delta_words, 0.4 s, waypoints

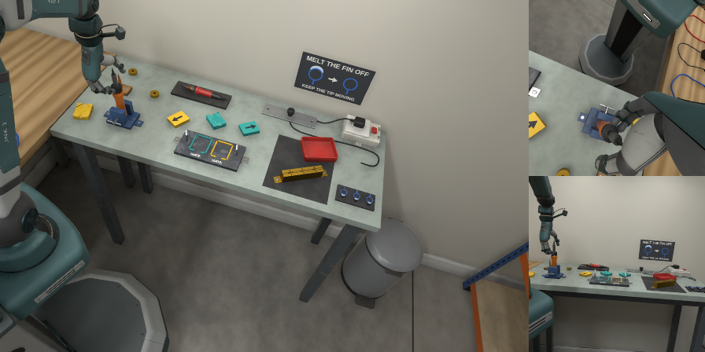R -328 705 837, 35 80 49, -47 60 -65, 49, tips 15 15 124, 23 78 125, 6 79 125. Base. Camera 860, 11 79 60, 99 -14 0

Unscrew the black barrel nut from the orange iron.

R right 2 away 3 ccw 20 open 16t500491500i499509500m502505499 B500500500
